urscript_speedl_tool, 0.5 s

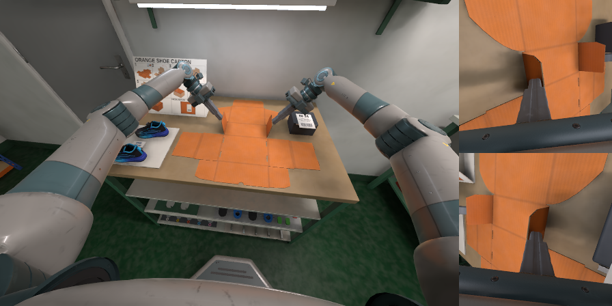R 227 473 625, -58 81 7, 80 59 -10, 0. L -50 474 659, 58 81 -7, 80 -59 -10, 0. Base. Head 6 49. Camera 553, 0 75 66, 100 0 0

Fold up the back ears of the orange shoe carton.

speedl(in_tool([0.001, -0.028, 0.109, -0.20, 0.00, 0.00]), a=5) # right
rq_move(255) # right
speedl(in_tool([-0.001, 0.028, 0.110, 0.20, -0.01, -0.01]), a=5) # left
rq_move(254) # left
set_base([0.000, 0.000, 0.000])
set_head([0.00, 0.00])
